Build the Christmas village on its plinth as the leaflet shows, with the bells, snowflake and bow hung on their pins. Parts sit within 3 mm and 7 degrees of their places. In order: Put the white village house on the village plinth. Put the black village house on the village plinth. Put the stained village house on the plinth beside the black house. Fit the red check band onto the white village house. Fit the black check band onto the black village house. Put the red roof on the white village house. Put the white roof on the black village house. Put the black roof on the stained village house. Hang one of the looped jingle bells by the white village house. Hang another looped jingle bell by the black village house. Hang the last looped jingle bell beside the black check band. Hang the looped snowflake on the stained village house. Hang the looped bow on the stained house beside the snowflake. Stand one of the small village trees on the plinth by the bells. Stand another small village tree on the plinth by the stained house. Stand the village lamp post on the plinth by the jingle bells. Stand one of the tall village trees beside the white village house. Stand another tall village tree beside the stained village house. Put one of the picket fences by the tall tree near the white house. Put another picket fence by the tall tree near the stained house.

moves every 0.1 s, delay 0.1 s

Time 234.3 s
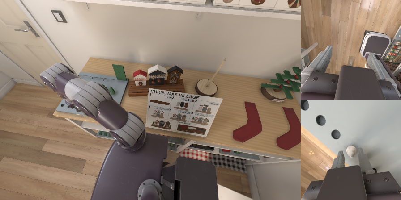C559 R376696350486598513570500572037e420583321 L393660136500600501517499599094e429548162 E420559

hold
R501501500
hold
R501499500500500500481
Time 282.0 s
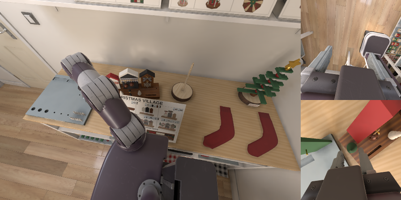C559 R408679390519592534589499454040e433580332 L393659136500600501517499599094e428548162 E420559

R484485492500489500500
R474496490500479500505
R462503487500471500500
R454507483500467500500
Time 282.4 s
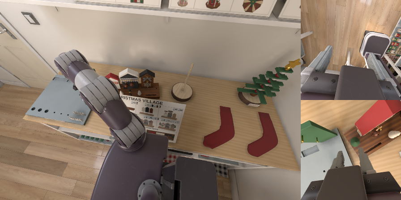C559 R401673387513592536595499468040e432575329 L393659136500600501517499599094e428548162 E420559

R452508482499465500500
R455508482499467501500
R463505485500472501500
R472504488500479501500
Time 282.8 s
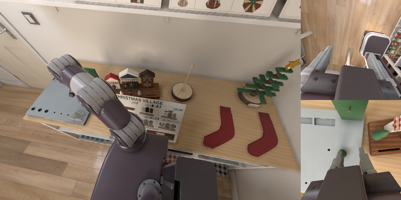C559 R382676380495593537599499515045e427578325 L393660136500600501517499599094e429548162 E420559

R484502494500488501500
hold
hold
hold
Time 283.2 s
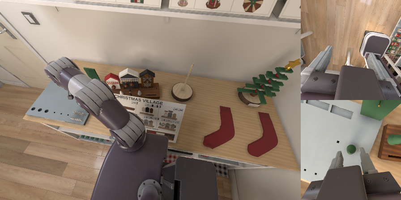C559 R374678376488593536594499534045e425579324 L393660136500600501517499599094e429548162 E420559

R499505500499500500500
R497511501498499500500
R498514501
R500512501
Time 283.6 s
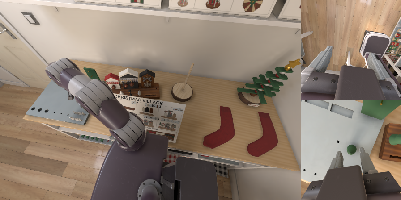C559 R374680377488593534594500535045e424581325 L393660136500600501517499599094e428548162 E420559

R501511500
R501511499
R501511499
R500512500
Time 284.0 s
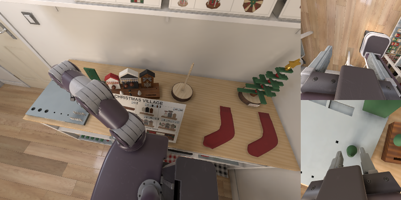C559 R373686377487593534594500535045e423585326 L393659136500600501517499599094e429548162 E420559

R500512500
R501511500
R501511500
R501511500
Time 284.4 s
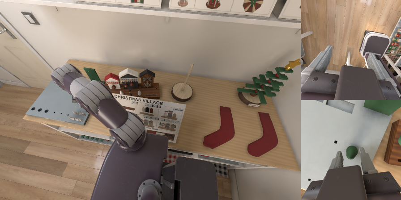C559 R373691377487593534594500535045e422589326 L393660136500600501517499599094e429548162 E420559

R501511500
R501510499
R500505500
hold
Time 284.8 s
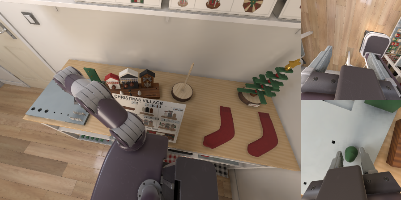C559 R373696377487593534594500535045e421593327 L393660136500600501517499599094e429548162 E420559

R501499500
R501499499500500500482
hold
hold
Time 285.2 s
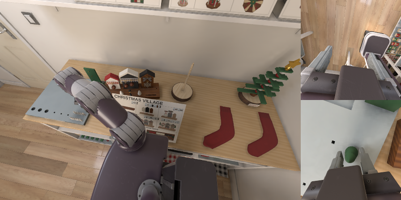C559 R373696377487593534594500535030e421594327 L393660136500600501517499599094e429548162 E420559

hold
R501499500500500500496
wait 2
R501490500
R502481500
R508473499
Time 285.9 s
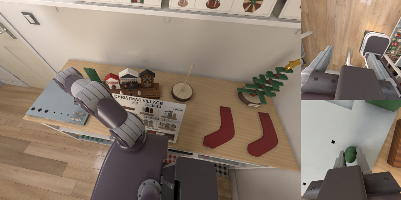C559 R373695377487593534594500535030e421593327 L393660136500600501517499599094e429548162 E420559

R516469497499500499500
R525464495498500499500
R531459493497499499500
R536457493496499498500
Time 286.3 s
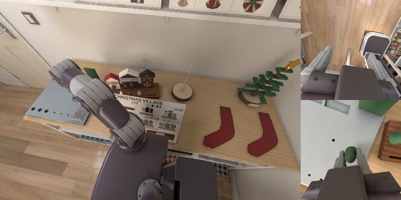C559 R379683376487593533594500535030e426580325 L393660136500600501517499599094e429548162 E420559

R538458493496499498500
R542462494496499498500
R545466496497499498500
R549471498497498498500
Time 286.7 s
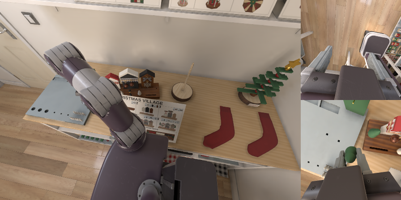C559 R394666373488595529593501537030e438562322 L393660136500600501517499599094e428548162 E420559

R552476499497498498500
R555483501497498498500
R556488503497498498500
R557491505497497498500
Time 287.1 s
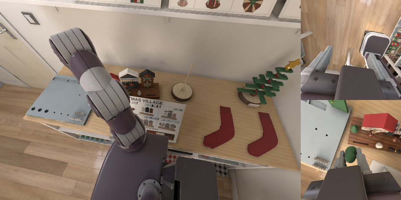C559 R414656373488596525592501540030e451551319 L393660136500600501517499599094e428548162 E420559

R558493505497497498500
R558494505498498498500
R558495505498498498500
R558495505498497497500
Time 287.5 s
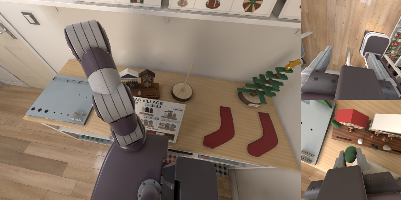C559 R437653375489597521590501544030e464546319 L393659136500600501517499599094e428548162 E420559

R558495505497497497500
R558494505497498498500
R557494505498498498500
R557495505498497497500
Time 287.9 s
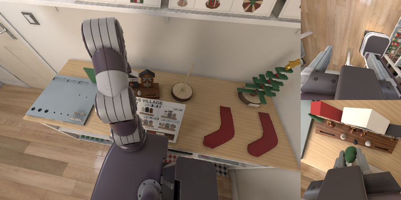C559 R463650377489598517588501548030e476544319 L393659136500600501517499599094e428548162 E420559

R558496505498497497500
R558499506499498498500
R556504507500498499500
R553513509501498499500
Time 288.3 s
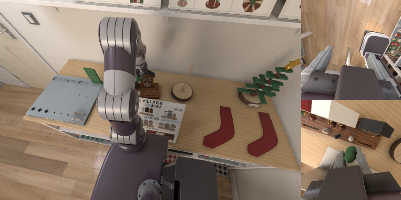C559 R483649379490598515586501551030e483545320 L393659136500600501517499599094e428548162 E420559

R549523511502498500500
R542533514505499502500
R535540516507500503500
R529545516508500503500
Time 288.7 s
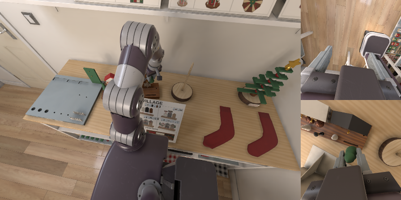C559 R502658384488598517585501553030e494552327 L393659136500600501517499599094e428548162 E420559

R524547515508500504500
R519545516509500504500
R514541516508500504500
R506532516506501502500
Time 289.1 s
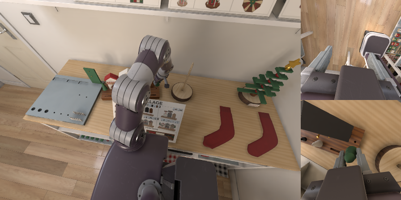C559 R512677391481595527584501554030e504567336 L393659136500600501517499599094e428548162 E420559

R499523515
R496512509
hold
hold
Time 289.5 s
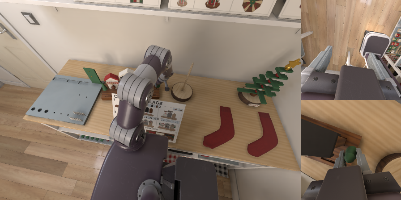C559 R513687396480593532585500553030e507578340 L393659136500600501517499599094e428548162 E420559

hold
R500499500
hold
R500500500
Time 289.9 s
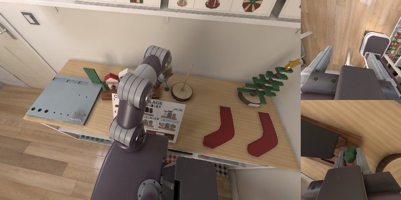C559 R513687396480593532585500553030e507578340 L393659136500600501517499599094e428548162 E420559

R499501499499500501500
R498502499498500503500
R497503499497500504500
R497503500497500503500
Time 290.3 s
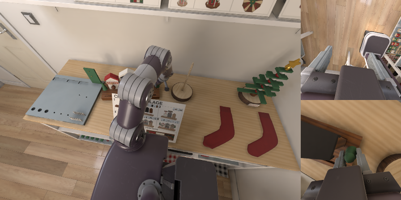C559 R513688396478593530585502553030e507578341 L393659136500600501517499599094e428548162 E420559

R498504500
R499504500
R500505499
R500505500
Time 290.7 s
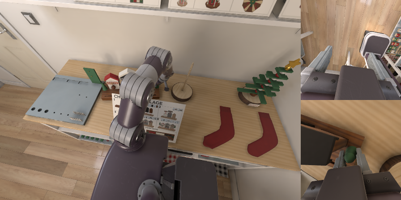C559 R512690396476593528585506553030e508580342 L393659136500600501517499599094e428548162 E420559

R500505500
R500504500
R500504500
R500504500
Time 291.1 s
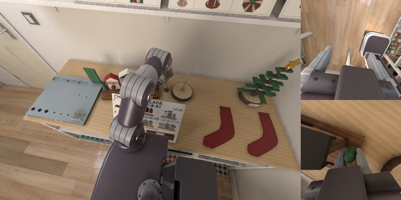C559 R512692396476593528585506553030e508582343 L393659136500600501517499599094e428548162 E420559

hold
hold
hold
R500500501500500500500
hold
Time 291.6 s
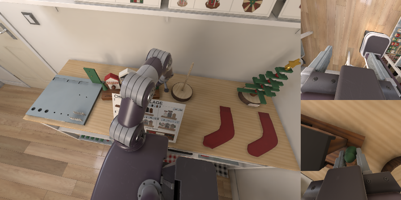C559 R512692397476593528585506553030e508583343 L393660136500600501517499599094e428548162 E420559

hold
R500500500
hold
hold
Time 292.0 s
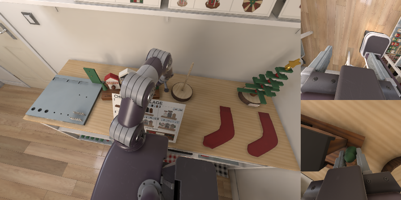C559 R512692397475593528585506553030e508583343 L393659136500600501517499599094e428548162 E420559

hold
hold
R500499500500500500511
hold
hold
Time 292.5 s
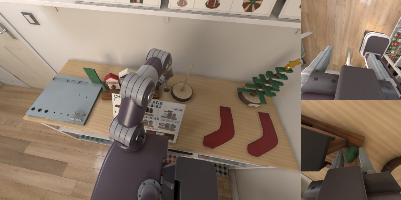C559 R512692397475593528585506553041e508583343 L393659136500600501517499599094e428548162 E420559

hold
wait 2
R499500499
R498500499
hold
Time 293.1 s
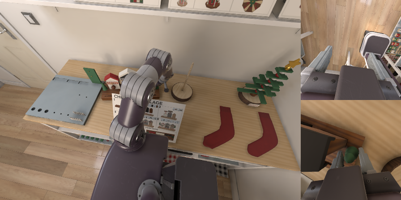C559 R512693396475593528585506553041e508583343 L393659136500600501517499599094e428548162 E420559

hold
R500498499
R502491497
R503484496
R503478496
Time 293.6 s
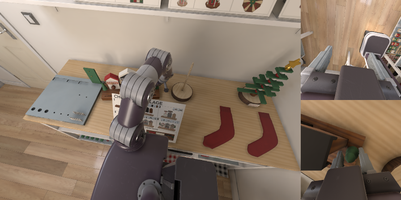C559 R512691396475593528585506553041e508582342 L393659136500600501517499599094e428548162 E420559

R503475495
R504473495500500499500
R503474494
R496475490499500499500
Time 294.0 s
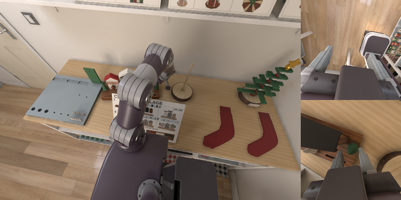C559 R513682394476593528585506553041e507574339 L393659136500600501517499599094e428548162 E420559

R489476485498500499500
R478473478496499498500
R470469473495498497493
R465466470495498496500
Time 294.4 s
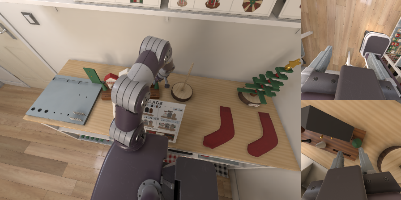C559 R509671388478594526585505553041e503563333 L393659136500600501517499599094e428548162 E420559

R464465470495498496500
R463465469494498496500
R463465469494498496500
R463466470494498497500
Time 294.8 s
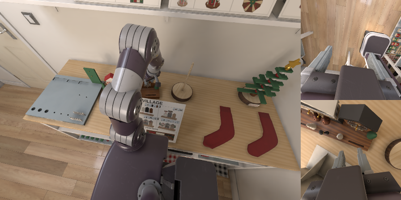C559 R495657376484597520584503555034e491549321 L393659136500600501517499599094e428548162 E420559

R462467470495497497500
R458471472495496497500
R454475474495495497500
R450482477495493497500e484487482 Le500501500
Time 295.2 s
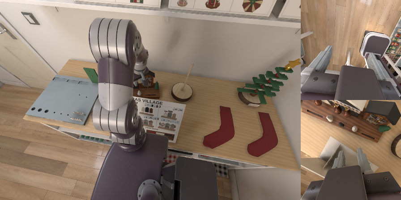C559 R479643364489598513582501557034e481539306 L393659136500600501517499599094e428548162 E420559

R446488480496491498500
R444495484496489499500
R443501487497488499500
R442504489498488499500
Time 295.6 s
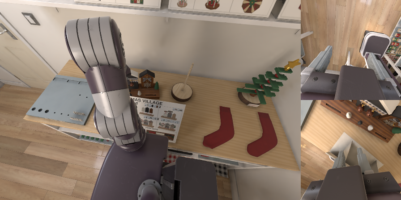C559 R458639356493599507575500566034e475536300 L393660136500600501517499599094e428549162 E420559

R442507489498488500500
R442510489498488500500
R443514488499488500500
R446520487499488501500
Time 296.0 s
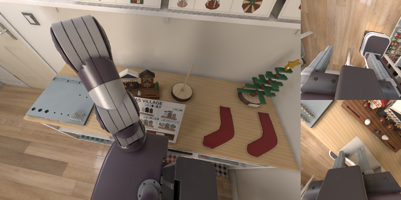C559 R435642351495600504562500578034e466538305 L393660136500600501517499599094e428549162 E420559

R448525487499489502500
R452530486499490502500
R454534485500490502500
R457537484500490501500
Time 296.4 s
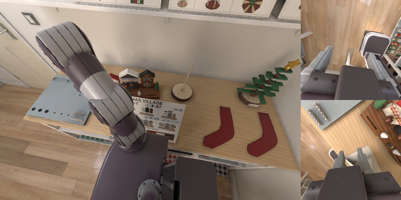C559 R413652345495600502550501587034e452545310 L393660136500600501517499599094e428549162 E420559

R458538483500490501500
R459539483499491501500
R460540484499491500500
R460540484500491500500
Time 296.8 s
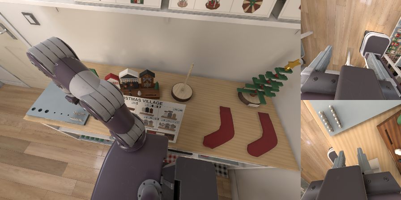C559 R396667338496600501537501593034e436556313 L393660136500600501517499599094e428549162 E420559

R460539484500491500500
R461537484500491499500
R463535485500491498500
R470530487500493499500
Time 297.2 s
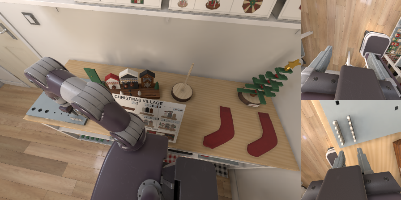C559 R380684332498600500525500597034e421572312 L393660136500600501517499599094e429549162 E420559

R478523490499495500500
R488512495
R496504498500499501500
hold
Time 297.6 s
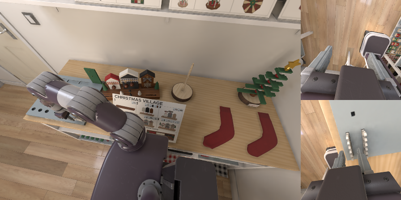C559 R371693328501600499518500598034e414584311 L393660136500600501517499599094e429549162 E420559

hold
hold
hold
R501499501
hold
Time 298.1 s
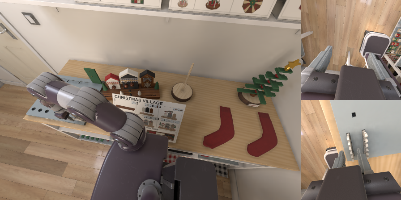C559 R370694328500600500518500598034e414584310 L393660136500600501517499599094e429549162 E420559

R501499501
hold
hold
R500506501500499500500
R499512502
